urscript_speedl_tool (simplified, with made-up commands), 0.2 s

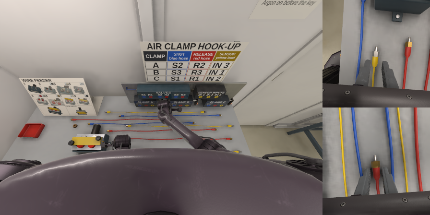R 79 764 337, 29 96 0, 0 0 -100, 22. L -245 726 111, -29 96 0, -1 0 100, 22. Base. Head 0 60. Camera 778, 0 87 50, 100 0 0

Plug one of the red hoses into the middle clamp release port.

right: speedl(in_tool([0.000, 0.000, 0.000, 0.00, 0.00, 0.00]), a=5)
right: rq_move(255)
left: speedl(in_tool([0.000, 0.000, 0.000, 0.00, 0.00, 0.00]), a=5)
left: rq_move(204)
set_base([0.000, 0.000, 0.00])
set_head([0.00, 0.00])
